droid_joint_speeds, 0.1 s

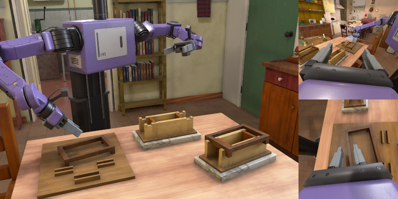R joints 105 105 56 107 104 73 -106, 386 -405 890, 20 64 -74, 95 -30 0, 33. L joints 142 90 29 126 10 -54 88, 408 157 1112, 12 -99 -7, -98 -11 -16, 94. Torso joints 766. Base. Camera 1216 -881 1311, -65 69 -32, 73 68 -3

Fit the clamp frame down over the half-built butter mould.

[0.01, -0.02, -0.02, -0.01, 0.02, -0.02, 0.00, 0.65, 0.00, -0.01, 0.00, 0.00, 0.01, 0.00, -0.01, 0.00, 0.000, 0.000, 0.000, 0.00]
